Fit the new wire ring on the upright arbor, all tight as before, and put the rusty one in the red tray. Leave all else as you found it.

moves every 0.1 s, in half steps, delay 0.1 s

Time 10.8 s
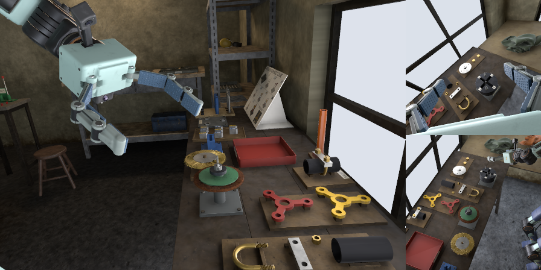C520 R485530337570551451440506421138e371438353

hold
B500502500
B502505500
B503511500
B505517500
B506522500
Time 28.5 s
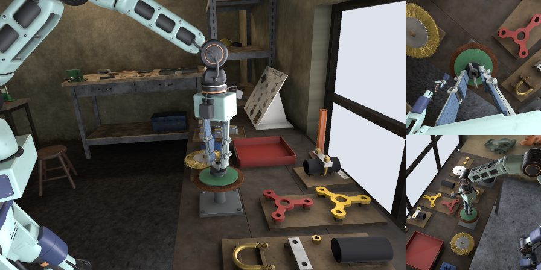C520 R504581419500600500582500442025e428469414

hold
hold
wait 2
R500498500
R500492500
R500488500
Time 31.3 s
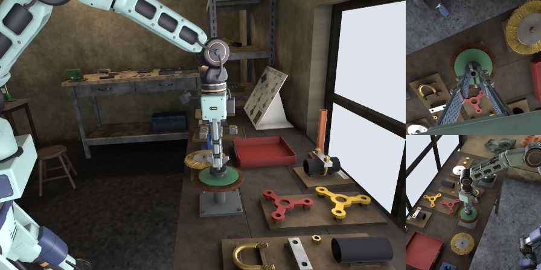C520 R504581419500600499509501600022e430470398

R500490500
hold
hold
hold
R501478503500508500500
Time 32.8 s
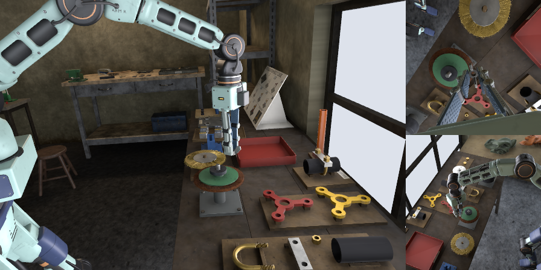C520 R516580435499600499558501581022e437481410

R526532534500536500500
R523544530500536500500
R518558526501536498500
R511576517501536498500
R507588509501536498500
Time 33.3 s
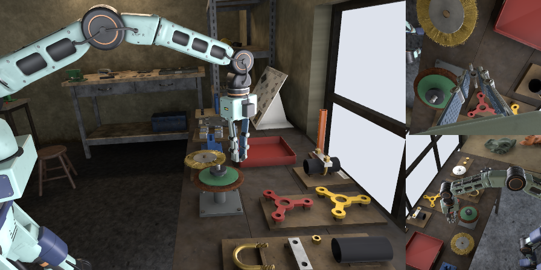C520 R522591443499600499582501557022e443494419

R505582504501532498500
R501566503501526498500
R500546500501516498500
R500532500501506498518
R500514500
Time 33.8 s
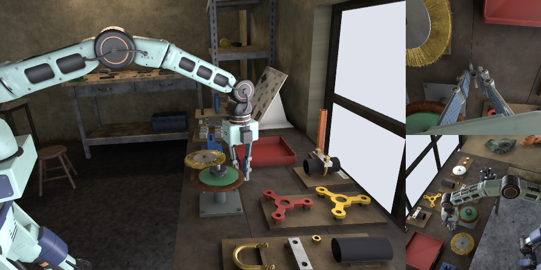C520 R523609445500600500594500534022e446505422

hold
hold
hold
hold
R500472500
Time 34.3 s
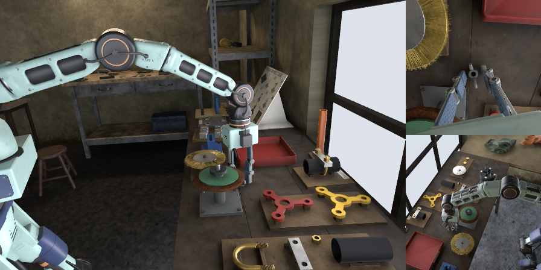C520 R523612445501600500595499533040e446506422

R500444500500502500532
R497436501508512497500
R495446502513524494500e484438470
R496450500516530493500
R493450502516530491500
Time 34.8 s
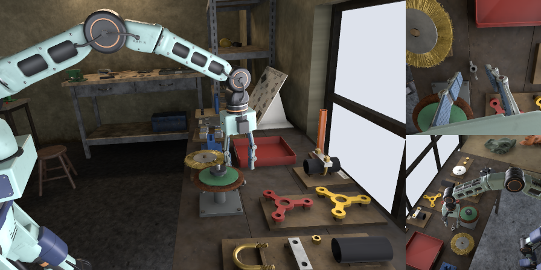C520 R523599445504600506598494521068e444495418

R489452500516532491500
R487454499516532493500
R487460495517530494500
R485468490516530493500
R483474483515532495500
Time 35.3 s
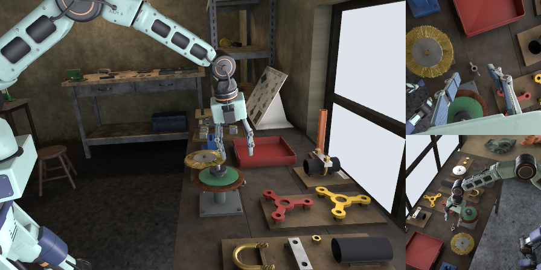C520 R520587444516597519599486490072e436478411

R482478480515532495500
R482484476515532495500
R480486473515532495500
R482488469515532495500
R482488469515532495500
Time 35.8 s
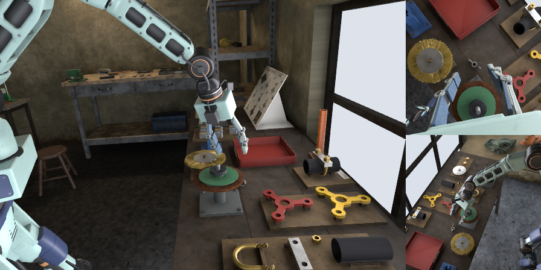C520 R515582438528593525590484459072e427467405

R483486467515532495500
R482486465515532495500
R482486465515532495500
R483488467515532495500
R484488470515530495500
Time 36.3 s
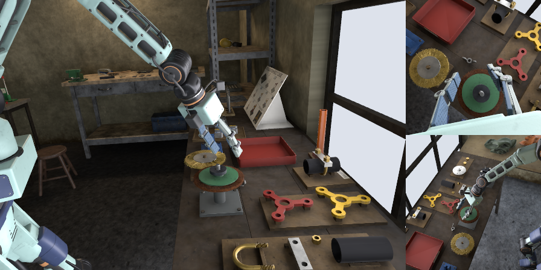C520 R510578429541587527572488432072e419459397

R484490470515530495500
R483492472515532495500
R484492474515532495500
R484494474517532496500
R485494477514530497500
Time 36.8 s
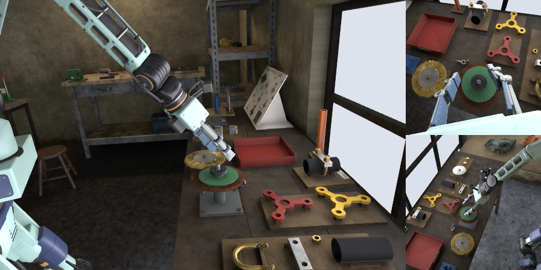C520 R505576422553581525548496412072e412455387

R491496486510518497500
hold
hold
hold
hold
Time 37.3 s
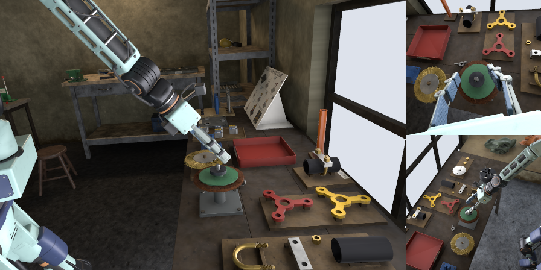C520 R503576419557579524538500407072e409456380

hold
R498524499
R496548499
R497550497
R499536497
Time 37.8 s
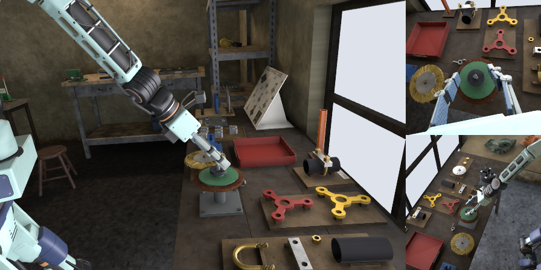C520 R503582419557579524538500408072e412459376

R497520501
hold
hold
R500500500499500502460
R500500500499500502460
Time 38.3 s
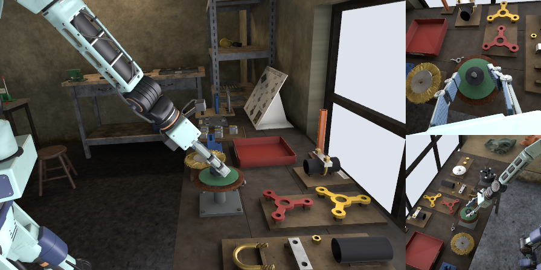C520 R503586419557579524538500408072e415463372

R500500500500500500460
R499500497500500500467
hold
hold
hold
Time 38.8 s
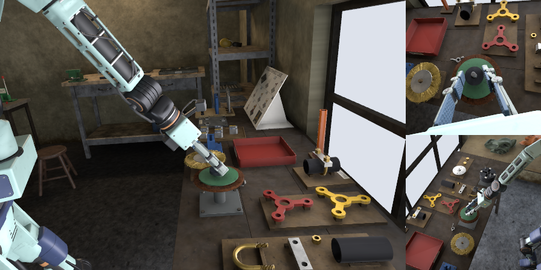C520 R503586418556579524538500408046e415463373

hold
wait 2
R500476500
R500454500
R499442497500502500500
R497446492501504498500
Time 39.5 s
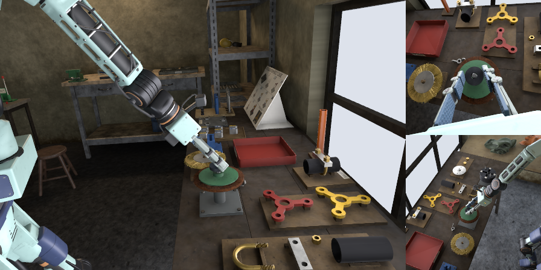C520 R503581418556579524538500408046e412459376

R489464468501508498500
R479486444501510498500
R475512426501512498500
R475536415502512501500
R477550411502514501500
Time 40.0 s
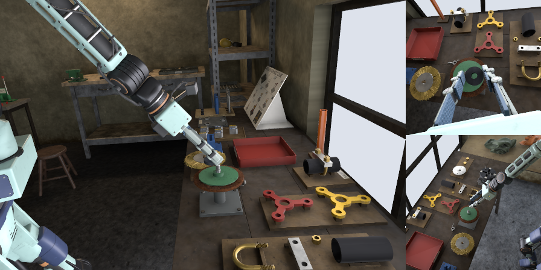C520 R499574408559578519531500405046e403454374

R480558415500516500500e501542427
R483568429499514502500
R487582439499512504500
R492588454497512501500
R493590469497510501500
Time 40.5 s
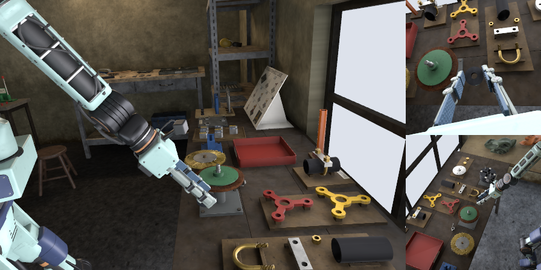C520 R494592387560579512519501402046e404467354

R494576483499508502500
R497560492499506502500
R497540497
R498528499499500502520
R500514500500500500500
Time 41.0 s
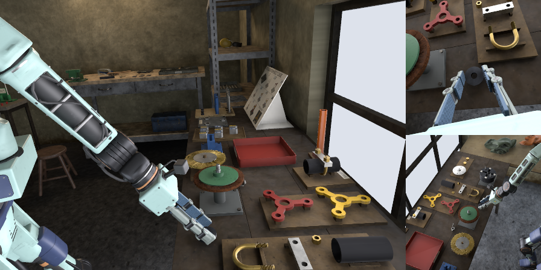C520 R492610382560580507512500401046e412484343

hold
hold
hold
hold
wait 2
R500470500500498500486
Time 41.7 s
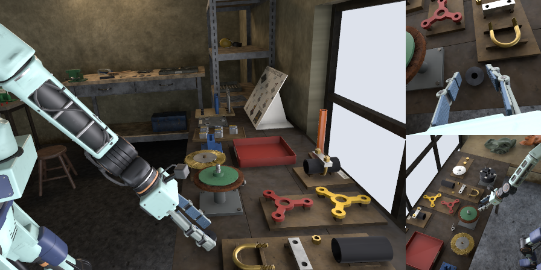C520 R493612382560580507512500401066e412485343

R499440502500496500500
R499412508500492500500
R502402518500490500500
R507400537500486500500
R512410558500484500500
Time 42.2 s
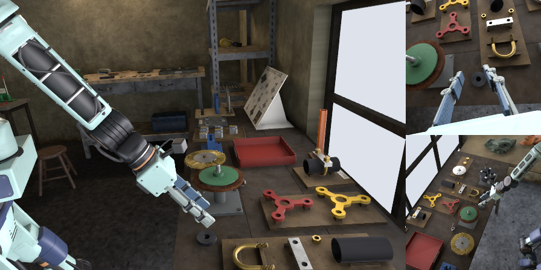C520 R493595384560580510517500402052e405469351

R518426576501486498500
R523444590501486498500
R529464597500486500500
R533478597500486500500
R529500580501488498500
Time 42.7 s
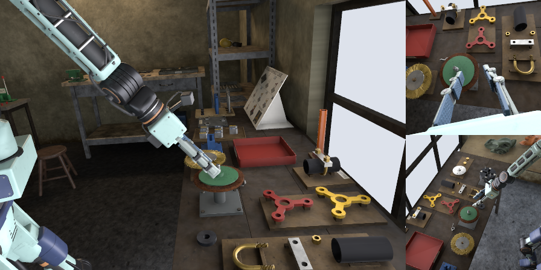C520 R498577405558579519531500405052e404455372

R522520560501490498500
R514534531500494500500
R506540511
R500542500
R499540497
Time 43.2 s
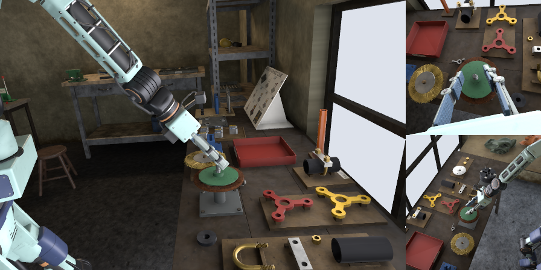C520 R503582419557579523538500407052e413460376

R500524500e515520484
Re506506496
hold
R500500500500500500460
hold
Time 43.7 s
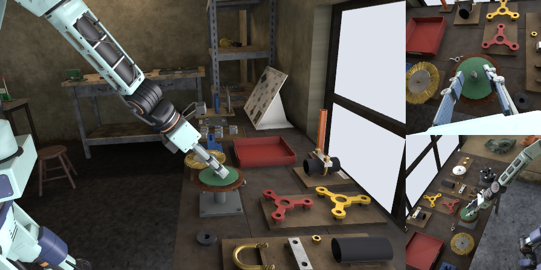C520 R503588419557579523538500407052e417464373

R500500500
hold
hold
hold
hold
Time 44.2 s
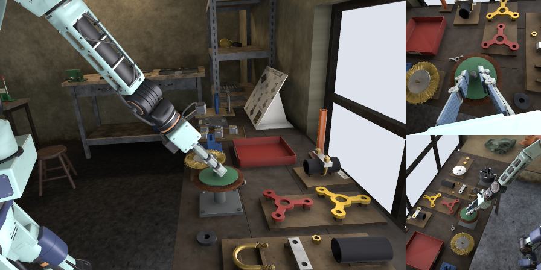C520 R503588419557579523538500407027e417464373

hold
hold
hold
R500476500
R500452500
R498438499
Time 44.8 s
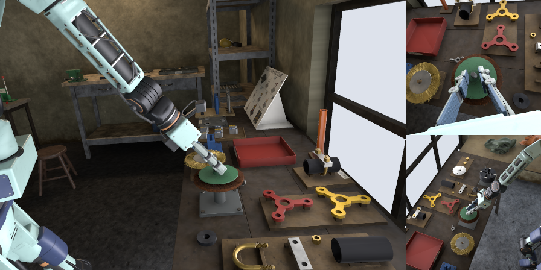C520 R503586418557579523538500407027e416463373

R502438501
R510444506
R522452515499504497500
R546474531500506496500
R566496545501508496500
